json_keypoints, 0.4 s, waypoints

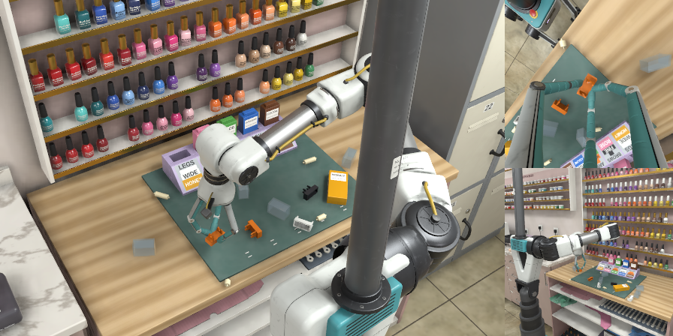R 480 -51 69, 6 1 -100, 98 19 6, 12, tips 0 -19 197, 3 9 194, -3 9 194. Base. Camera -329 477 1192, 58 -45 -68, -59 -81 4
{"arm": {"points": [473.3, -52.7, 188.7, 464.3, -54.1, 67.9, 496.0, -48.1, 69.8], "thumb": [0.0, -18.8, 196.9], "index": [3.4, 8.8, 194.2], "middle": [-3.4, 8.8, 194.0]}, "base": [0.0, 0.0, 0.000]}

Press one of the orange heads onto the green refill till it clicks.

{"arm": {"points": [568.0, -142.3, 242.9, 540.2, -144.6, 121.6, 605.6, -138.6, 124.3], "thumb": [0.0, 19.8, 180.2], "index": [-29.6, -17.0, 172.5], "middle": [30.0, -17.0, 171.8]}}
